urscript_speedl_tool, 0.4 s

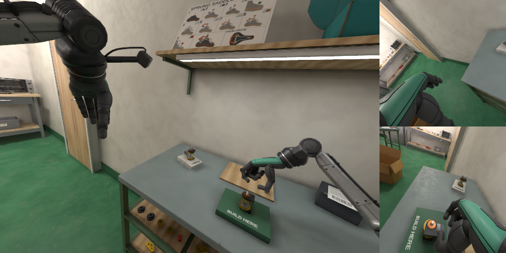R 262 311 383, -24 94 -22, -69 -1 72, 15, tips 17 26 106, 17 68 107, 6 43 74, -10 40 66, -21 39 59. L -219 116 325, 0 100 0, 52 0 -86, 96, tips 15 12 123, 21 -106 124, 4 -106 125, -13 -107 122, -28 -104 102. Base. Camera 1280, 3 27 96, 99 -10 0

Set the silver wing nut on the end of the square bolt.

speedl(in_tool([-0.278, -0.050, -0.010, 0.09, -0.93, -0.61]), a=5) # right
rq_move(216) # right
set_thumb([0.000, -0.003, -0.001]) # right
set_index([0.000, 0.000, 0.000]) # right
set_middle([0.000, 0.000, 0.000]) # right
set_ring([0.000, 0.000, 0.000]) # right
set_little([0.000, 0.000, 0.000]) # right
speedl(in_tool([0.000, 0.000, 0.000, 0.00, 0.00, 0.00]), a=5) # left
rq_move(0) # left
set_thumb([0.000, 0.000, 0.000]) # left
set_index([0.000, 0.000, 0.000]) # left
set_middle([0.000, 0.000, 0.000]) # left
set_ring([0.000, 0.000, 0.000]) # left
set_little([0.000, 0.000, 0.000]) # left
set_base([0.000, 0.000, 0.000])
